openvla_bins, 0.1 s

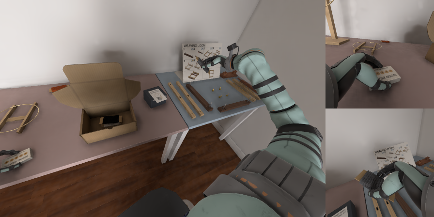R 214 -227 559, -82 10 57, 37 -66 65, 45, tips 13 10 105, 17 68 106, 3 68 105. L -586 200 433, 49 3 87, 64 67 -38, 44, tips 13 -9 105, 18 -65 105, 4 -67 105. Base. Camera 531, 11 -67 -73

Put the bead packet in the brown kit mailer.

128 128 128 128 128 128 96 128 128 128 128 128 128 128 128 128 128 127 127 128 128 128 88 128 128 128 128 128 128 128 128 128 128 128 128
